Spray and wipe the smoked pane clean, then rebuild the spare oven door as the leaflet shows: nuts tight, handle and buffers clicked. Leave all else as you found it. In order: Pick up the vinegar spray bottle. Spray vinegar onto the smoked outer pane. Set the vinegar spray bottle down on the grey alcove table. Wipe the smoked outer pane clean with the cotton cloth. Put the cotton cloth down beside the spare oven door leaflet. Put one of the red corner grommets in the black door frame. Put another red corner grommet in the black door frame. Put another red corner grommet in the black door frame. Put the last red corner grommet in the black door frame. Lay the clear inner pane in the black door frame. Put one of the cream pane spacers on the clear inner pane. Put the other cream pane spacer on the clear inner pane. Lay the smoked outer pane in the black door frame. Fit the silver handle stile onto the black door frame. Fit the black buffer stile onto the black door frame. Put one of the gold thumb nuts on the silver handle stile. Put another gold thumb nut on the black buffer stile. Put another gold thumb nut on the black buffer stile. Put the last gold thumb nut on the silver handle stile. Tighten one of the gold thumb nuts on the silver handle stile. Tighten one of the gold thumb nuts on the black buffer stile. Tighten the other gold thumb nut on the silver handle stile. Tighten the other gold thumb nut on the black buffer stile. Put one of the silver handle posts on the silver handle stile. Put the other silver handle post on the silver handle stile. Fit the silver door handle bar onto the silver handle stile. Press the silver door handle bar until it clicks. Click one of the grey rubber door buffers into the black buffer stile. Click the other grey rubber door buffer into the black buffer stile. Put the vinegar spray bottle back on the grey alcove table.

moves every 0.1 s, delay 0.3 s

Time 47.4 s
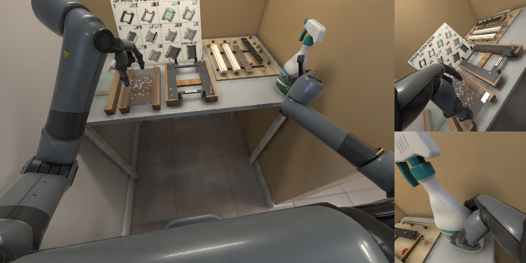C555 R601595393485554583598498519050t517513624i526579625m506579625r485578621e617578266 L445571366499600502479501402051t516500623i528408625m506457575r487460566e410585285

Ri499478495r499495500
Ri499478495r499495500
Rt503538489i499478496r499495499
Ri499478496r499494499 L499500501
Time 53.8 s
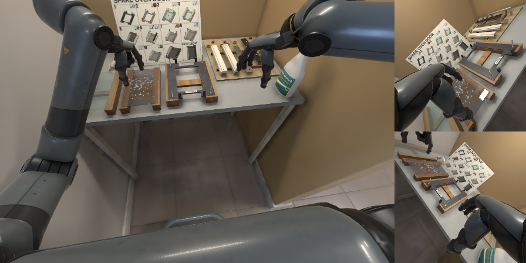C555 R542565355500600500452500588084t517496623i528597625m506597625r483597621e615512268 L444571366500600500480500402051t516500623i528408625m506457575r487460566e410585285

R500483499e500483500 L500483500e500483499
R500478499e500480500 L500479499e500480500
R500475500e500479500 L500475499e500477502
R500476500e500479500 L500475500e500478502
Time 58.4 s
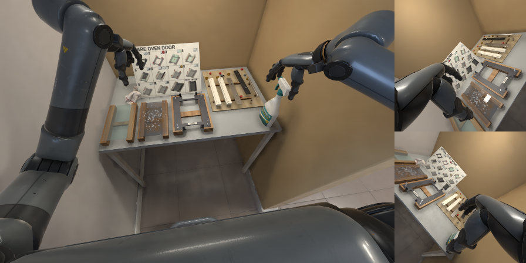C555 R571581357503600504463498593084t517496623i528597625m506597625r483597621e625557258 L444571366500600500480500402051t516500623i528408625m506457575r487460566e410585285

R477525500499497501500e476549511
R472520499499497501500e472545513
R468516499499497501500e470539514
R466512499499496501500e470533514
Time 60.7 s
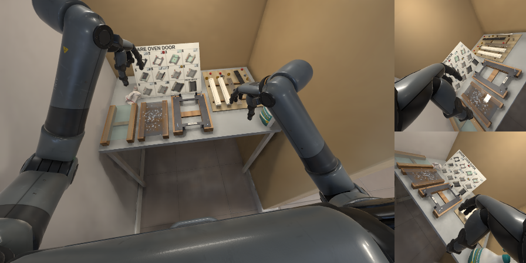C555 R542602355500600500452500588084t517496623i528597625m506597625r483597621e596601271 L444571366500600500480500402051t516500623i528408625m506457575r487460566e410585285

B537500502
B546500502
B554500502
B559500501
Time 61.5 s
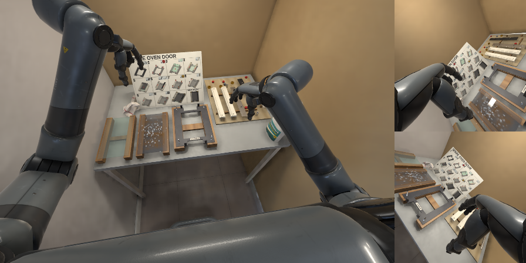C555 R542602355500600500452500588084t517496623i528597625m506597625r483597621e596601275 L444571366500600500480500402051t516500623i528408625m506457575r487460566e410585289

B555500500
B548500500
B540500500
B530500500
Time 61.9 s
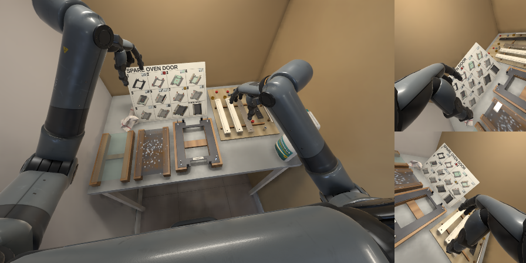C555 R542602355500600500452500588084t517496623i528597625m506597625r483597621e596601273 L444571366500600500480500402051t516500623i528408625m506457575r487460566e410585287

B518500500
B508500500
hold
hold
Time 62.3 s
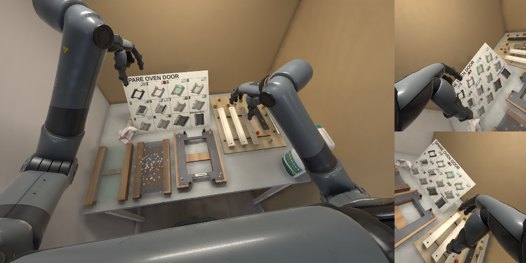C555 R542602355500600500452500588084t517496623i528597625m506597625r483597621e596601270 L444571366500600500480499402051t516500623i528408625m506457575r487460566e410585284

hold
hold
hold
hold
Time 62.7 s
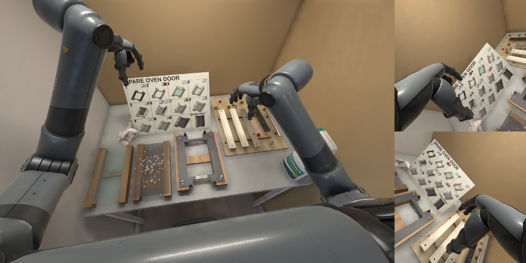C555 R542602356500600500452500588084t517496623i528597625m506597625r483597621e596601271 L444571366500600500480500402051t516500623i528408625m506457575r487460566e410585286

hold
hold
hold
hold
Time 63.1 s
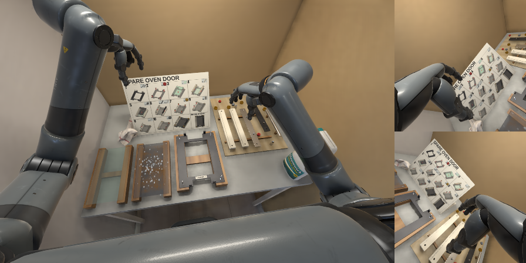C555 R542602355500600500452500588084t517496623i528597625m506597625r483597621e596601271 L444571366500600500480500402051t516500623i528408625m506457575r487460566e410585285

Lt500501501i500498501m500500504r500500501
Lt500505500i501493500m500496520r500501513
Lt500510499i501490499m500474541r500489539
Lt501511498i501491499m500451543r497454553
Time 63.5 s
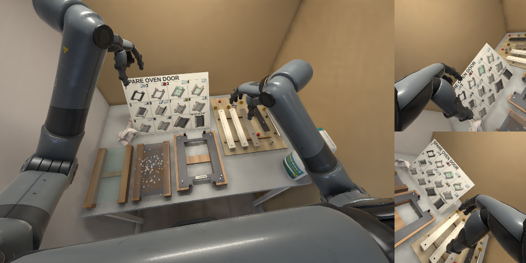C555 R542602355500600500452500588084t517496623i528597625m506597625r483597621e596601271 L444571366500600500480500402051t516500623i528408625m506457575r487460566e410585285

Li501494499m500442527r495436540
Li500496499m500466510r495445515
Lm500481500
Lt500501500m500492500r499490498
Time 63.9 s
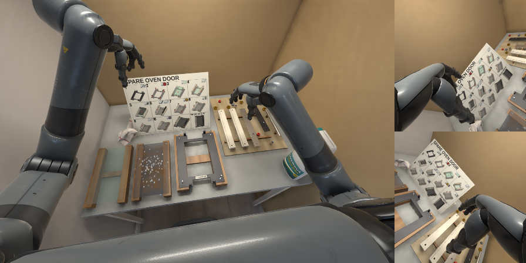C555 R542602355500600500452500588084t517496623i528597625m506597625r483597621e596601271 L444571366500600500480500402084t517510623i529396624m506423622r486436617e410585285

Lm500494499
hold
L499502500t500497501i499507502m500502500r500502500
L494510499500498500500t500492502i499509501m500508500r501508500
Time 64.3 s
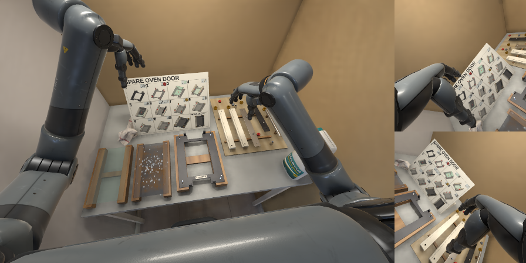C555 R542602355500600500452500588084t517496623i528597625m506597625r483597621e596601271 L444571366500600500480500402096t517513622i529394623m506394625r482394621e410585285

L488521499500496500500t500489502i499508501m500512500r501511500
L480537499500494500500t500492501i500504500m500512500r501511500
L472549498500492500500t500495500i500505500m500505500r500504500
L468555497500490500500t500497500m500503500r500503500
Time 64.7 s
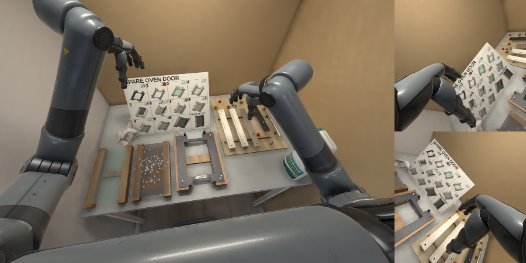C555 R542602355500600500452500588084t517496623i528597625m506597625r483597621e596601271 L443574366500600500482500402091t517508623i528402625m506398625r483399621e409588282

L467557497500490500500t500499500i500501500
L468558497500490500500t500490501i500504501m500505500
L468558497501490500500t499500500i500501500m500501500
L468558498501490500500t500493500i500505500m500502500
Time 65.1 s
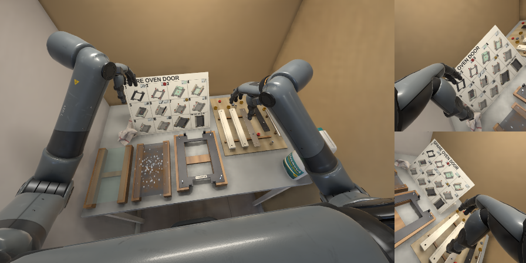C555 R542602355500600500452500588084t517496623i528597625m506597625r483597621e596601271 L431596365500600500495500400077t517501624i528407625m506407625r483406621e406597267

L468558498500490500500t500503499i500499499m500498500
L469556497500490500500t500502499
L471553497501491500500
L477541498501493500500
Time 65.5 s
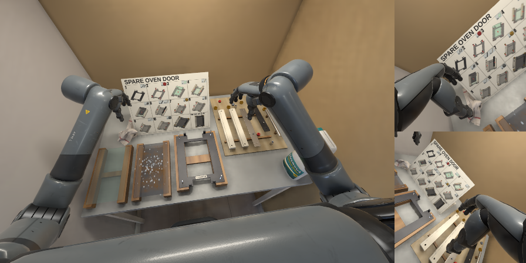C555 R542602355500600500452500588084t517496623i528597625m506597625r483597621e596601271 L416621364500600500510500400069t517495624i527410625m506409625r483407621e406604255

L485528499500495501500
L492514500500497501500
hold
hold
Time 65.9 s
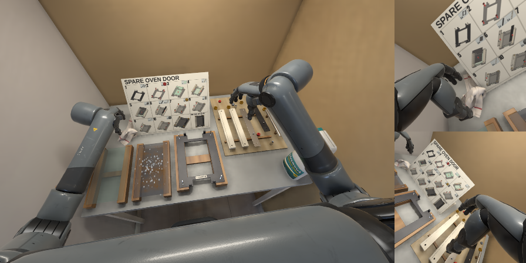C555 R542602355500600500452500588084t517496623i528597625m506597625r483597621e596601271 L405642363501600500522500402074t517499623i528408624m506408625r483407621e408606250

hold
hold
hold
L501499500
hold
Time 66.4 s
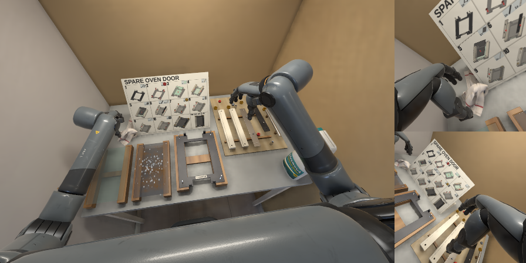C555 R542602355500600500452500588084t517496623i528597625m506597625r483597621e596601271 L404644363500600500523500403075t517499623i528408624m506408625r483407621e408607250

L501500500
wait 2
L500508505
L500517510
L500525512
